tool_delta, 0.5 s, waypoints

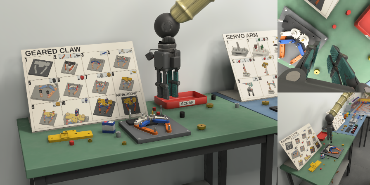R 90 325 1299, -1 100 0, 77 1 64, 30. Base. Camera 1188, -1 24 97, 100 4 0

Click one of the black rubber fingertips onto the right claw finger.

R492562533499499503500 B500500500
